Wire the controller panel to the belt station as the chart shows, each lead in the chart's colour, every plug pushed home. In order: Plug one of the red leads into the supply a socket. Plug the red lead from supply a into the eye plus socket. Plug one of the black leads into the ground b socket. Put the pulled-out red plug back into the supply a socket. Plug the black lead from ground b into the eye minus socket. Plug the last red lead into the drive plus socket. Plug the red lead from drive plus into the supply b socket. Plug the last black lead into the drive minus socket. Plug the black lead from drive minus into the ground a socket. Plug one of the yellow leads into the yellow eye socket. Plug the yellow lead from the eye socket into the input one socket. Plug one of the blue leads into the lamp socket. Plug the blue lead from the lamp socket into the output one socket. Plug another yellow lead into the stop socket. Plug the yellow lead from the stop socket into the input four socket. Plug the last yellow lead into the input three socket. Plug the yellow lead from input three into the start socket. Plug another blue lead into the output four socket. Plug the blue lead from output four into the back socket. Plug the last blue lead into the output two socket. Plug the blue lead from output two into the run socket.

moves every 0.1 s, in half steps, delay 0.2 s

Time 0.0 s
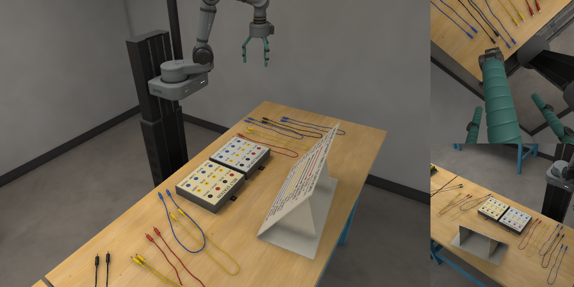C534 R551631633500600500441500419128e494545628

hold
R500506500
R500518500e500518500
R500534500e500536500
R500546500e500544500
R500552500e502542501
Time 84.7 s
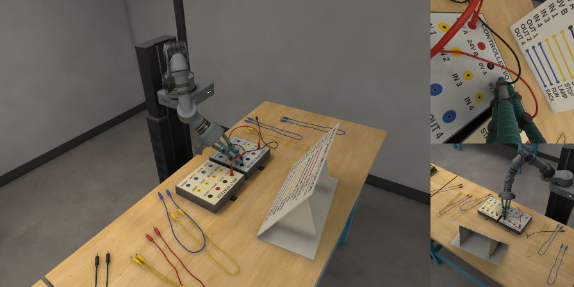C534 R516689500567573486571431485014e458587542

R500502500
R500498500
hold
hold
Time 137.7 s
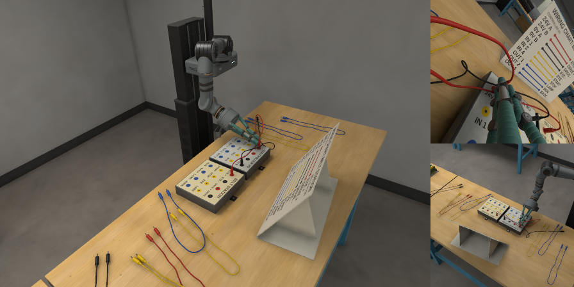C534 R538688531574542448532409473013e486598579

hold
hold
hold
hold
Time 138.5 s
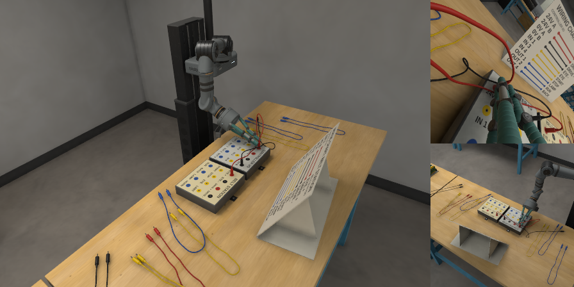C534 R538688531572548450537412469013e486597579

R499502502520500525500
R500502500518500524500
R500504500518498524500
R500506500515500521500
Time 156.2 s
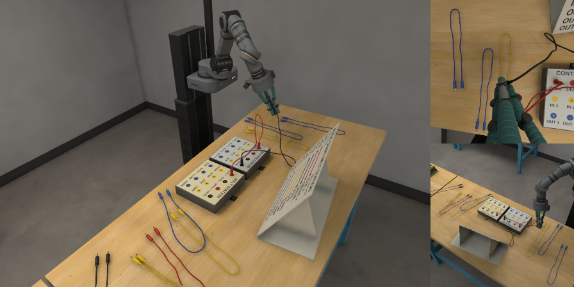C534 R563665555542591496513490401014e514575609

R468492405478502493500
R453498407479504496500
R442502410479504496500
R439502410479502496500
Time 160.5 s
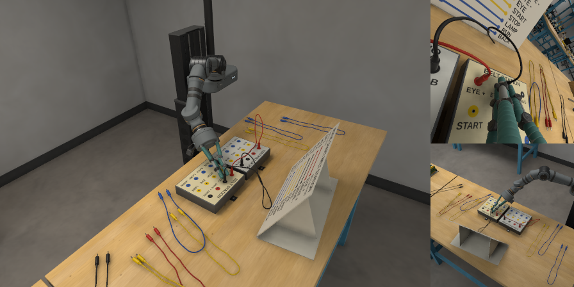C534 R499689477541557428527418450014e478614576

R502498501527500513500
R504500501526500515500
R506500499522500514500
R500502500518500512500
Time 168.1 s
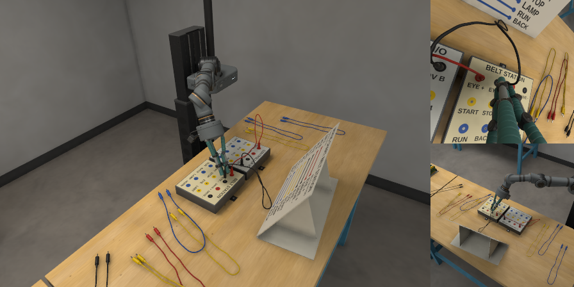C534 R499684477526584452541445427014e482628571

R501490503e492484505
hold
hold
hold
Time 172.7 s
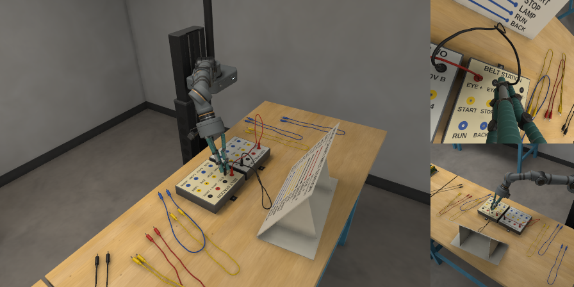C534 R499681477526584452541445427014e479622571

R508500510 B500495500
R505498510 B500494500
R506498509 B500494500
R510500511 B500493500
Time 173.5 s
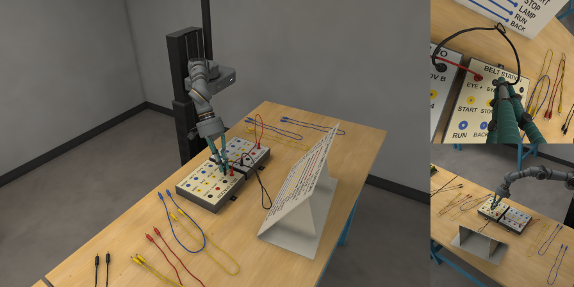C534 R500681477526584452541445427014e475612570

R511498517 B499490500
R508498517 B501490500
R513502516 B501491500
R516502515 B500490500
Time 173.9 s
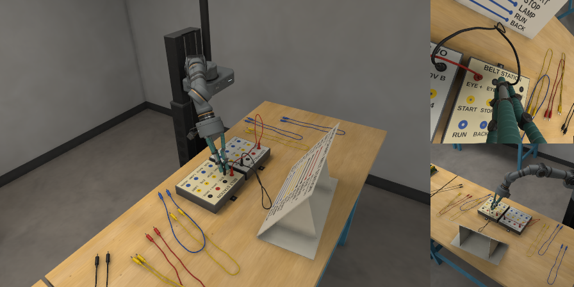C534 R499681477526584452541445427014e473609570

R512498518 B500490500
R510500518 B500490500
R511502517 B500489500
R514500519 B500489500
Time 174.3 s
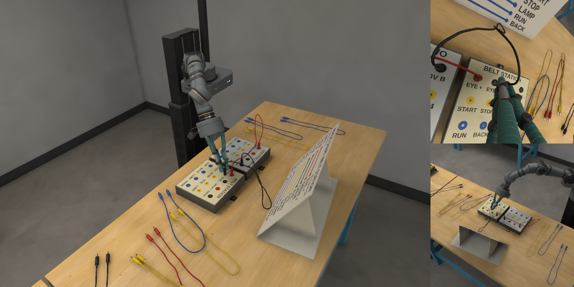C534 R499681477526584452541445427014e471604569

R512500518 B500489500
R512500518 B500489500
R512500518 B500489500
R513500516 B500490499
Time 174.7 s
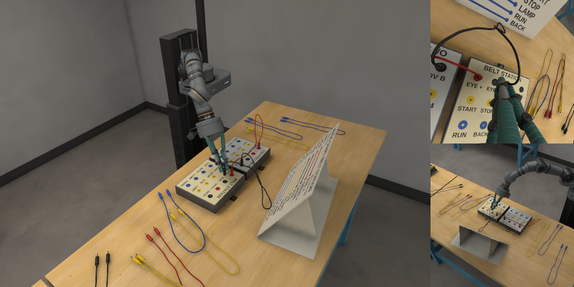C534 R499681477526584452541445427014e469601567

R512500518 B500490499
R512498518e500494512 B500489500
R512500518 B500489500
R512502515 B501490500
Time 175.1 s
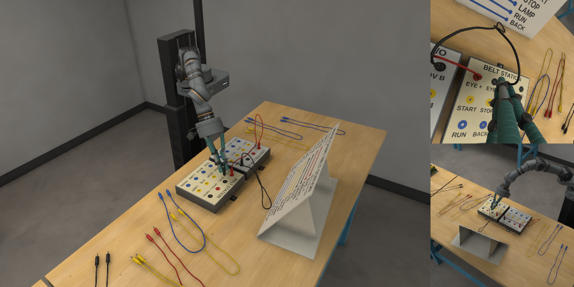C534 R499681477526584452541445427014e468599566

R512502515 B501490500
R513500516 B500490500
R509498515 B500491500
R507500514 B500491500
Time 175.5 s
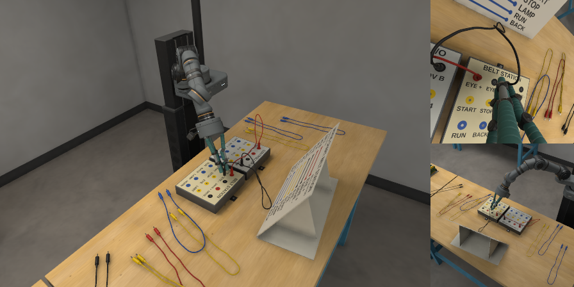C534 R499681476526584452541445427014e465597565

R512500515 B500492500
R513500513 B500492500
R510500511 B500492500
R508500513 B500493500
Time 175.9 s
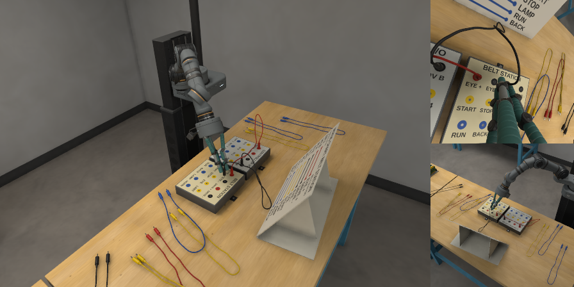C534 R499681477526584452541445427014e464595564

R507500512 B500494499
R508498510 B500494499
R506500509 B500494500
R506502506 B500495500
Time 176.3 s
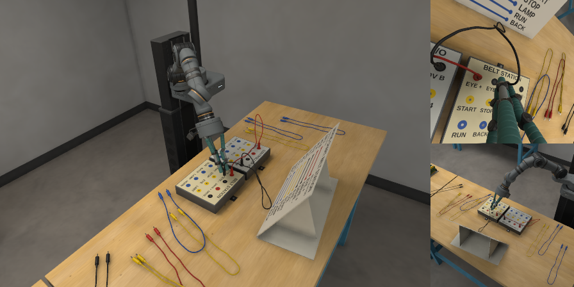C534 R498681477526584452541445427014e463593563

R506500506 B500496500
R505498508 B500496500
R503500507 B500496500
R502500504
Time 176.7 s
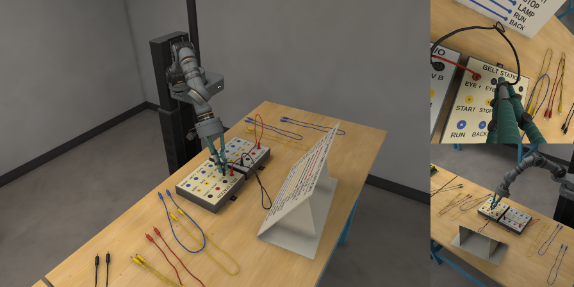C534 R499681476526584452541445427014e463592562

B500498500
R503500502
R502500501
R502500501 B500499500
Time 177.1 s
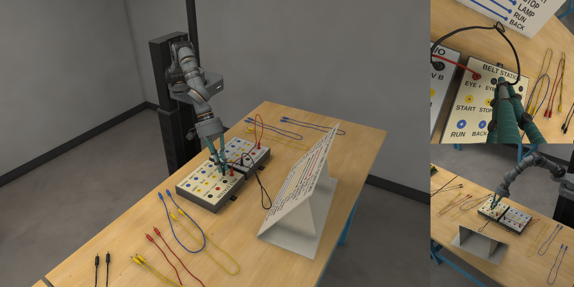C534 R498681476526584452541445427014e462592561

R502500504 B500498500
R504500505 B500497500
hold
hold
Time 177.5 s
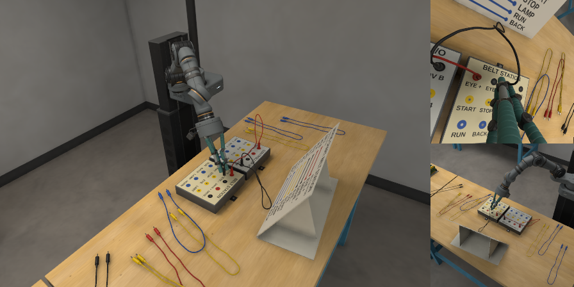C534 R499681476526584452541445427014e462592561

hold
hold
hold
hold
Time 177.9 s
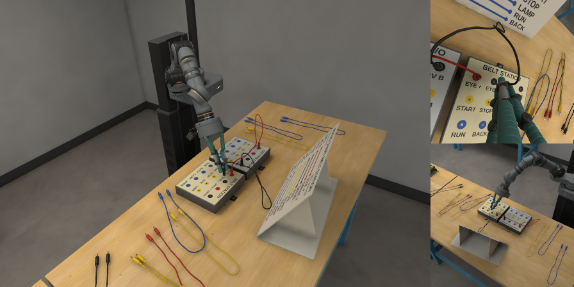C534 R499681476526584452541445427014e462592561

hold
hold
R500504500500490500500
R500508500500480500500
R497512501499474497500
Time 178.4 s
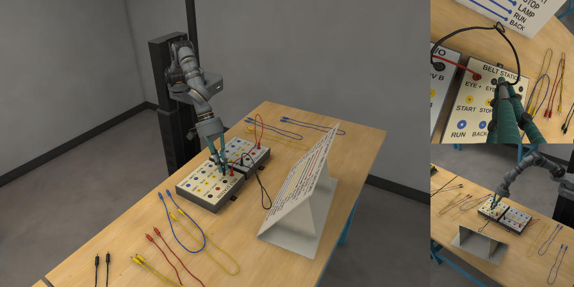C534 R499681476527584453543446428014e461592561

R497514501501472496500
R500510500501472496500
R501508498499476497500
R500506500500486500500
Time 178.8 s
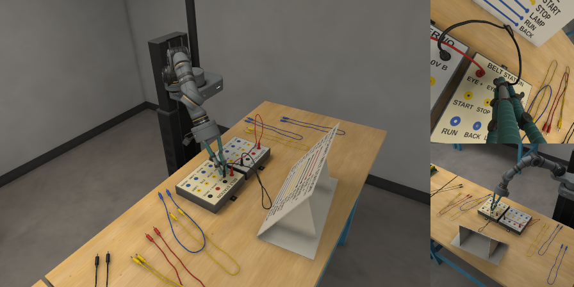C534 R498684476537583459556445438014e456598558

R500502500500496500500
hold
hold
hold
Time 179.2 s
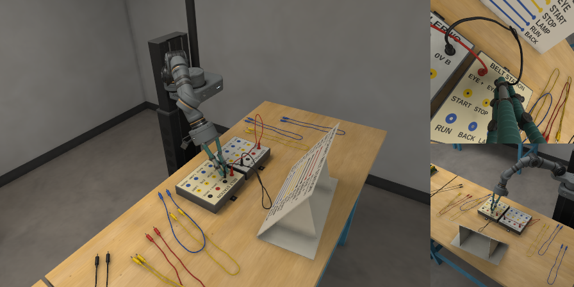C534 R498685476540583462560445442014e455600557

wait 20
R497504501501500498500
R497506501502500497500
R498508499501500496500
R498510499
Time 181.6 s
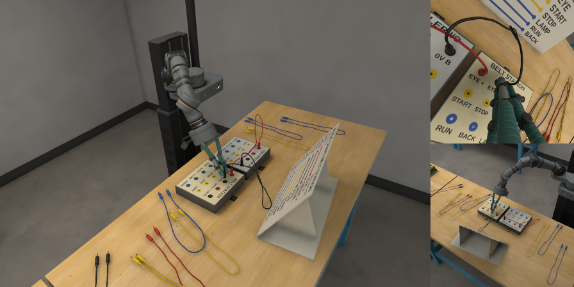C534 R498685476541583462559444441014e454601557

R500510500
R500508500
R500508500
R500510500
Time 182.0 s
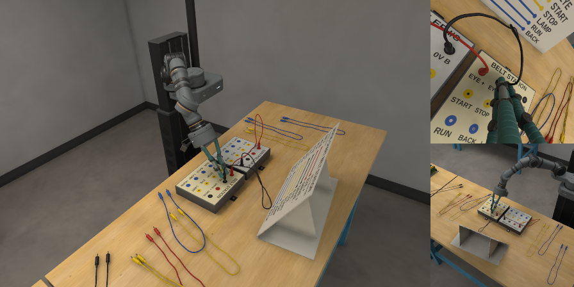C534 R498687476542583462558444441014e454602556

R500508500
hold
R500506500502500501500
hold
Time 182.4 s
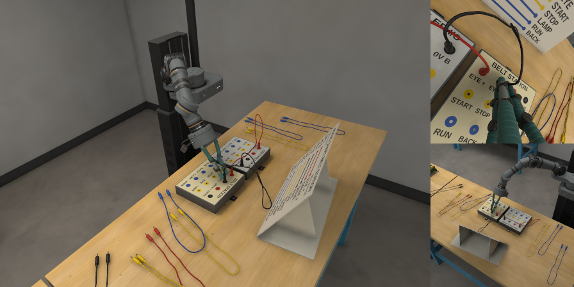C534 R498688476542582462558443441014e453602556

hold
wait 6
R503508499509500508500
R503510499517500518500
R503512499519500522500
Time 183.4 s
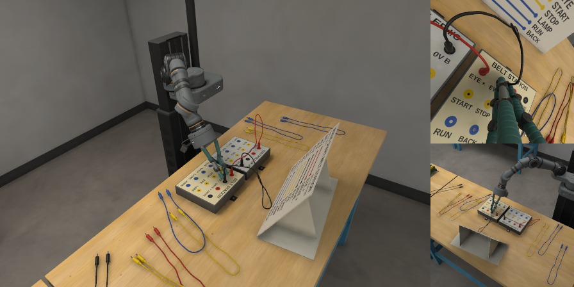C534 R498688476542582462558443441014e453602556

R500512500519500519500
R498516503508500510500
R498524503500500500500
R495526504499500497500
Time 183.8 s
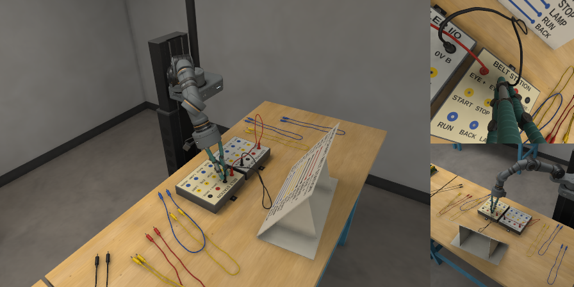C534 R499688476531592474565460435014e463603550

R495528504
R499526502
R499516502504500505500
R499510502
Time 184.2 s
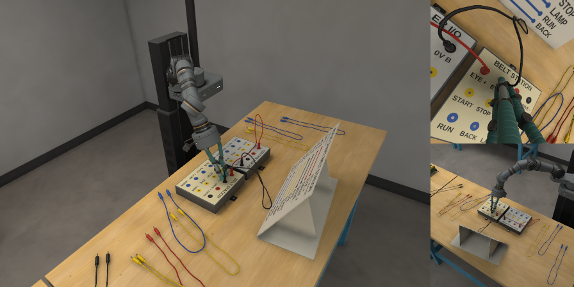C534 R498690476533590471563456436014e461603551

R499502502
R499500502
R499498502
hold
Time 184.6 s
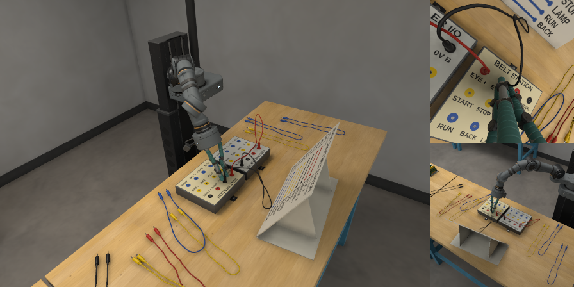C534 R498690476531591472564458435014e462603551

hold
hold
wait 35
R499498502500500500510
hold
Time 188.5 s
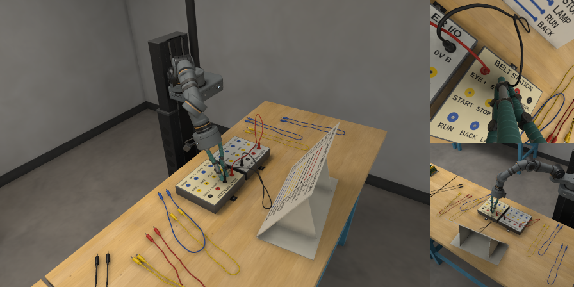C534 R498690476531591473564459435014e462603550

hold
hold
R500498500
R499490502e496500502
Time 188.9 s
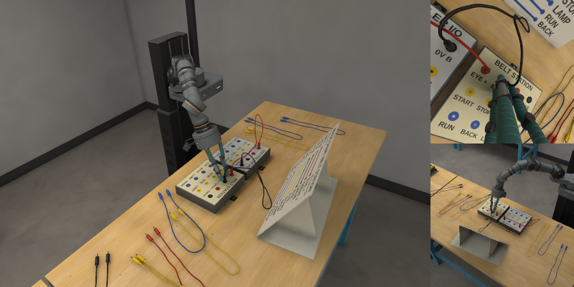C534 R498689476531591473564459435024e462603551

R495480504e493496503
R493468507
R492454509
R492444509502498501500
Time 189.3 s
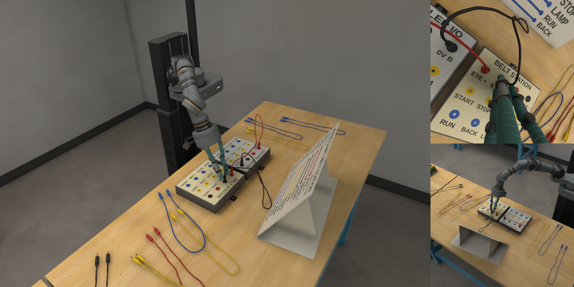C534 R498687477531591473564459435024e461602551

R487434508503500502500
R486424510506500506500
R486416510506500506500
R488412511506500506500
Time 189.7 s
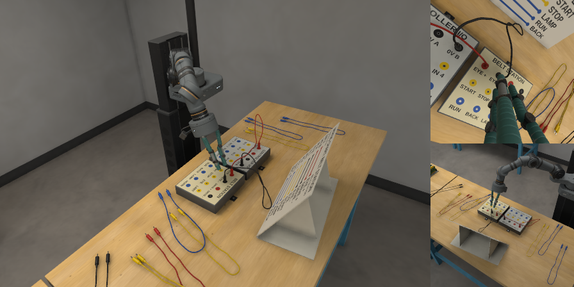C534 R495673479530592474565460435024e461594555

R488422511507500507500
R491442506
R496468502503500502500
R497488501
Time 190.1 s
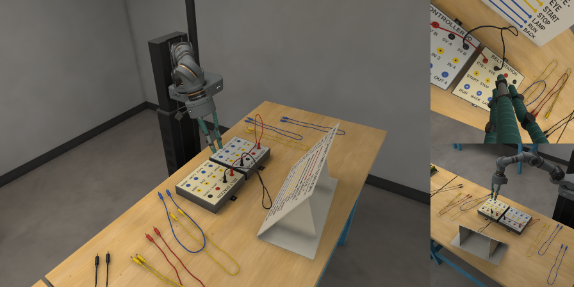C534 R492655481526594477566466434024e464591555

hold
R500500500
hold
hold
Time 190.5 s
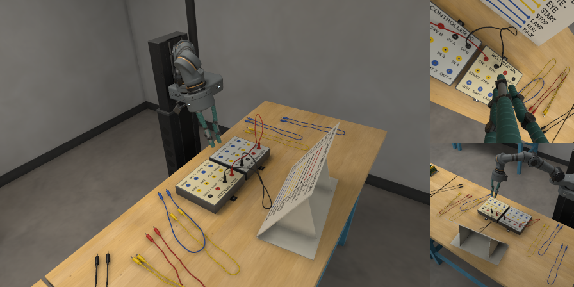C534 R492652481525594478567467433024e464592555

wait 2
R507498500499498497500
R516494501499498494500
R523488501499500490500
R529484500497500486500
R537478498495498482500e498484513
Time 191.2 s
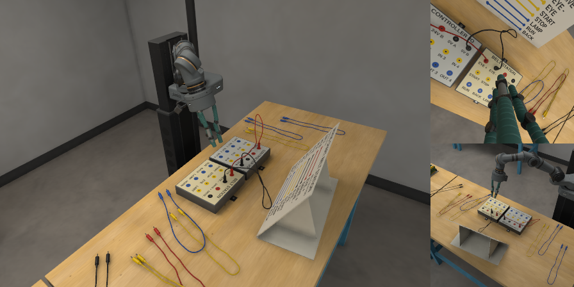C534 R494651481528593478566464434024e464592555

R542472498493498478500e502478516
R550466497492500476500e501476520
R551460495491504473500e502474523
R548452493488506471500e501470527
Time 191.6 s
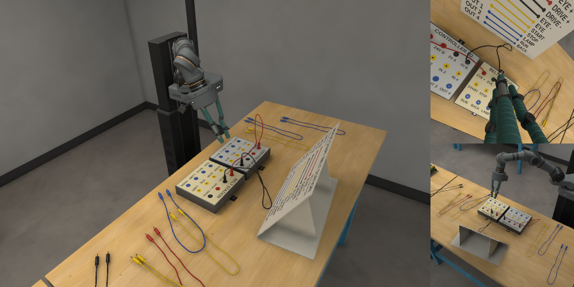C534 R503646481541587474560453436024e464587558

R545446489486508470500e501470532
R540440486485512469500e504468534
R531436482484518470500e505468539
R516436479483524472500e507468545
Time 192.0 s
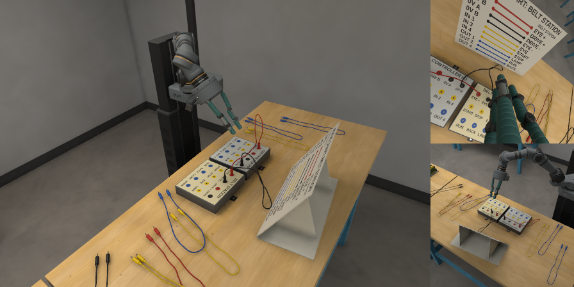C534 R512637479556576466547437438024e465583563

R500438478483528472500e508468550
R483444479483534475500e508468553
R464450482483538482500e513468561
R459460490477536495500e521470564
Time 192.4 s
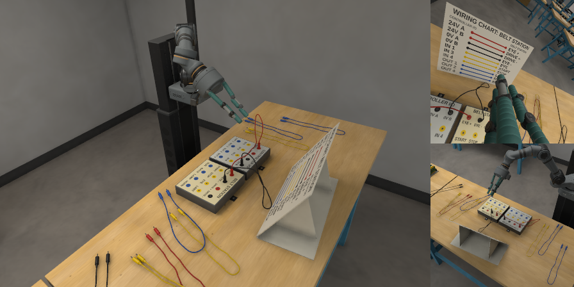C534 R516623475563556447521421442024e466576572

R471470500472524513500e529476562
R493476510470510531500
R513476513467500543500
R521478516467494550500
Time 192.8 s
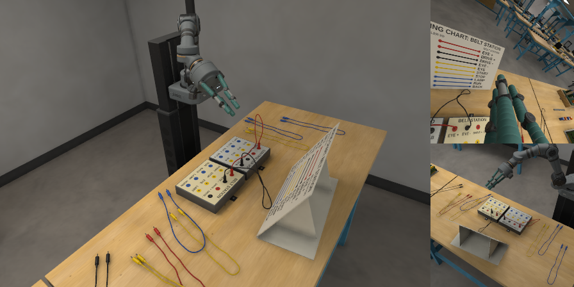C534 R508613473548542423507410456024e472569588

R523478520470492554500
R524478522471492555500
R515476524473496552500
R491470521477508542500
